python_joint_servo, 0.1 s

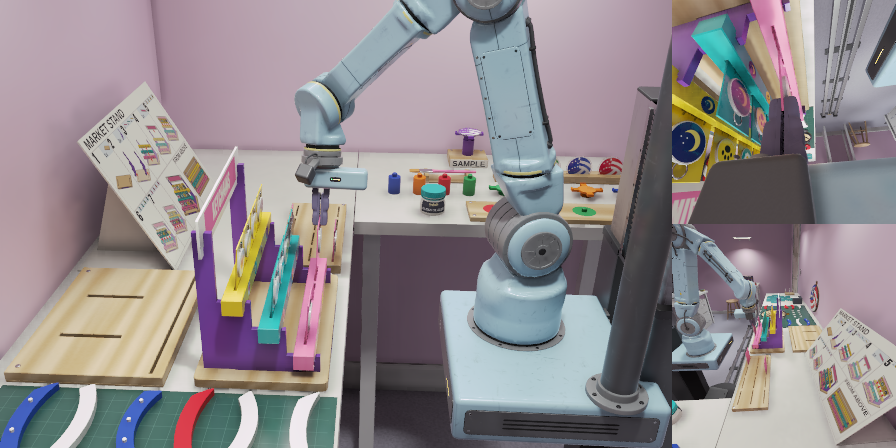R joints -11 9 -27 128 10 58 41, 405 -29 984, 3 26 -97, -100 -1 -3, 1. Torso joints 466. Base. Camera 308 1057 1498, 6 -90 -44, -100 -6 0
arm.servo_j([-0.198, 0.157, -0.470, 2.226, 0.168, 1.016, 0.719])
arm.gripper.move(0.001)
torso.move(0.466)
base.move(0.000, 0.000, 0.000)

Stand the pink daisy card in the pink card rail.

arm.servo_j([-0.297, 0.150, -0.414, 2.256, 0.213, 0.940, 0.867])
arm.gripper.move(0.000)
